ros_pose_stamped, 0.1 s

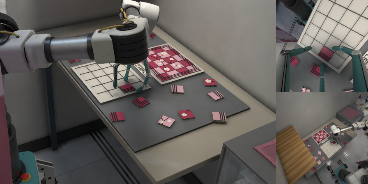R 517 -82 45, -25 -5 -97, 94 21 -26, 87, tips 0 -50 199, 43 25 199, -44 26 199. Base. Camera 88 -1283 922, 30 76 -58, 94 -33 6
pose: {position: {x: 0.5173, y: -0.0818, z: 0.0445}, orientation: {x: -0.619, y: -0.774, z: 0.101, w: 0.083}}
gripper: {position: 0.0872}
thumb: {thumb_x: 0.0000, thumb_y: -0.0498, thumb_z: 0.1994}
index: {index_x: 0.0425, index_y: 0.0246, index_z: 0.1995}
middle: {middle_x: -0.0441, middle_y: 0.0258, middle_z: 0.1991}
base: {forward: 0.0000, left: 0.0000, turn_left: 0.000}

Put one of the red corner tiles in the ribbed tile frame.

pose: {position: {x: 0.5269, y: -0.1166, z: 0.0626}, orientation: {x: -0.588, y: -0.794, z: 0.124, w: 0.093}}
gripper: {position: 0.0893}
thumb: {thumb_x: 0.0000, thumb_y: -0.0502, thumb_z: 0.1993}
index: {index_x: 0.0433, index_y: 0.0249, index_z: 0.1995}
middle: {middle_x: -0.0443, middle_y: 0.0256, middle_z: 0.1991}
base: {forward: 0.0001, left: 0.0001, turn_left: 0.000}
